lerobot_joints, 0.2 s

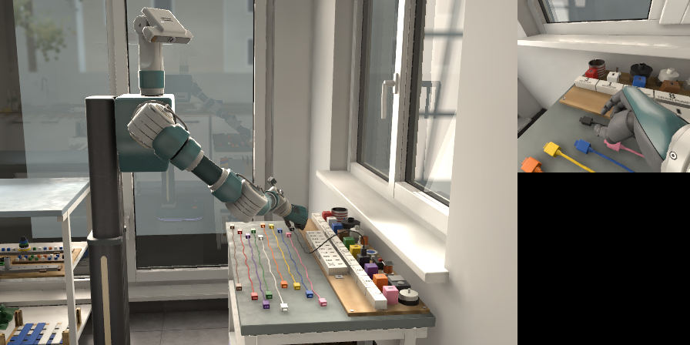R joints 49 -2 -86 66 8 -36 105, 542 297 837, 1 64 -77, 100 6 6, 11, tips 15 28 124, 15 66 125, 7 44 75, -10 40 66, -21 39 60. Torso joints 767. Base. Camera 187 -1615 1434, 11 97 -20, 99 -11 1
{"j1.pos": 49.1, "j2.pos": -2.0, "j3.pos": -85.5, "j4.pos": 66.3, "j5.pos": 7.7, "j6.pos": -35.9, "j7.pos": 105.2, "grip.pos": 12, "thumb_x.pos": 15.0, "thumb_y.pos": 28.4, "thumb_z.pos": 124.4, "index_x.pos": 15.3, "index_y.pos": 65.6, "index_z.pos": 125.3, "middle_x.pos": 6.6, "middle_y.pos": 43.7, "middle_z.pos": 74.6, "ring_x.pos": -9.6, "ring_y.pos": 40.0, "ring_z.pos": 65.9, "little_x.pos": -21.4, "little_y.pos": 39.2, "little_z.pos": 59.5, "t1.pos": 766.5, "forward.pos": 0.0, "left.pos": 0.0, "turn_left.pos": 0.0}

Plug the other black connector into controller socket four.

{"j1.pos": 46.8, "j2.pos": -7.1, "j3.pos": -85.8, "j4.pos": 62.1, "j5.pos": -3.6, "j6.pos": -39.8, "j7.pos": 112.7, "grip.pos": 12, "thumb_x.pos": 15.2, "thumb_y.pos": 27.5, "thumb_z.pos": 124.7, "index_x.pos": 15.1, "index_y.pos": 65.5, "index_z.pos": 125.3, "middle_x.pos": 6.5, "middle_y.pos": 43.7, "middle_z.pos": 73.7, "ring_x.pos": -9.6, "ring_y.pos": 40.0, "ring_z.pos": 65.5, "little_x.pos": -21.2, "little_y.pos": 39.3, "little_z.pos": 59.2, "t1.pos": 765.6, "forward.pos": -0.1, "left.pos": 0.0, "turn_left.pos": 0.0}
